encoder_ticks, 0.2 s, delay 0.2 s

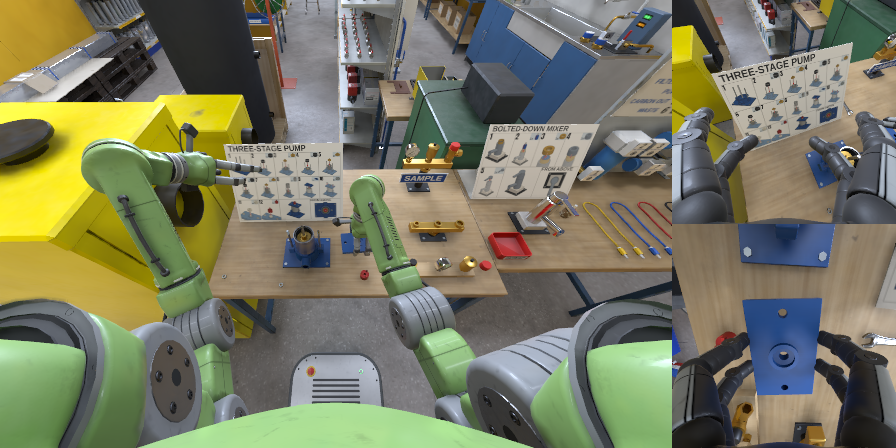R joints -16 -12 76 41 47 -130 58, 503 -79 78, 0 0 -100, 100 8 0, 71, tips 19 -44 147, 18 43 147, -18 43 147, -18 -44 147. L joints 27 -22 88 71 74 -118 100, 568 284 346, 72 -26 -64, -34 -94 0, 126, tips 18 85 141, 18 -84 142, -18 -39 147, -18 39 147. Torso joints 775. Base. Head 0 55. Camera 107 1 751, 57 0 -82, 0 -100 0
1870,1906,2907,2511,2581,570,2707,71,19,-44,147,18,43,147,-18,43,147,-18,-44,147,2350,1793,3053,2858,2890,701,3189,126,18,85,141,18,-84,142,-18,-39,147,-18,39,147,775,0,0,2048,2048,2673

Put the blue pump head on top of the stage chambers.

1856,1946,3057,2425,2741,355,2885,56,19,-32,146,18,24,145,-18,24,145,-18,-22,144,2350,1788,3045,2865,2885,708,3181,126,18,86,141,18,-85,142,-18,-39,147,-18,39,146,780,0,0,2048,2048,2673
